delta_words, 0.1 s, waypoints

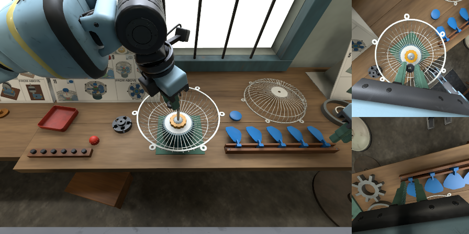R 478 400 235, 0 100 -5, -100 0 1, 22. L -11 297 282, 18 97 15, 64 0 -77, 21. Base. Head 0 52. Camera 1261, 0 79 62, 100 0 0

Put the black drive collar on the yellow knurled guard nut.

R left 1 tipaway 0 L right 5 down 5 away 1 tipaway 0 close 20 B500500500 E501498
